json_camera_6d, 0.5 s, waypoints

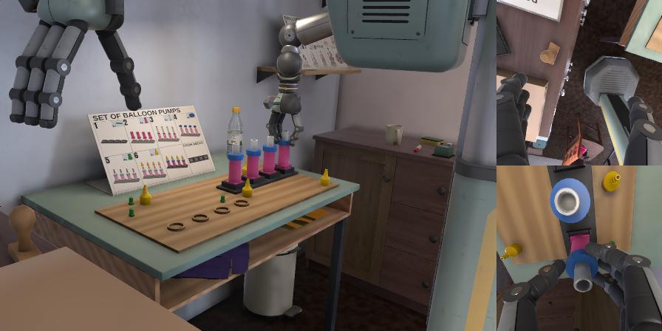R 116 -82 1382, -4 96 26, -72 -21 66, 42, tips 0 -28 145, 23 16 145, 0 32 147, -23 23 146. L -188 -73 518, -5 96 26, 47 -21 86, 126, tips 0 76 145, 23 -74 147, 0 -74 147, -23 -74 147. Base. Camera 398, 5 -96 -26
{"right": {"position": [0.116, -0.082, 1.382], "rotation": [-0.695, 0.162, -0.701, -0.718, -0.207, 0.664], "gripper": 0.042, "thumb": [0.000, -0.028, 0.145], "index": [0.023, 0.016, 0.145], "middle": [0.000, 0.032, 0.147], "ring": [-0.023, 0.023, 0.146]}, "left": {"position": [-0.188, -0.073, 0.518], "rotation": [-0.882, -0.162, 0.442, 0.468, -0.210, 0.858], "gripper": 0.126, "thumb": [0.000, 0.076, 0.145], "index": [0.023, -0.074, 0.147], "middle": [0.000, -0.074, 0.147], "ring": [-0.023, -0.074, 0.147]}, "base": [0.000, 0.000, 0.000]}

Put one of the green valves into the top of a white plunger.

{"right": {"position": [0.070, -0.140, 1.331], "rotation": [-0.696, 0.162, -0.700, -0.717, -0.207, 0.665], "gripper": 0.051, "thumb": [0.000, -0.034, 0.145], "index": [0.023, 0.031, 0.146], "middle": [0.000, 0.034, 0.147], "ring": [-0.023, 0.033, 0.147]}, "left": {"position": [-0.188, -0.073, 0.518], "rotation": [-0.882, -0.162, 0.442, 0.468, -0.211, 0.858], "gripper": 0.126, "thumb": [0.000, 0.076, 0.145], "index": [0.023, -0.074, 0.147], "middle": [0.000, -0.074, 0.147], "ring": [-0.023, -0.074, 0.147]}, "base": [0.000, 0.000, 0.000]}
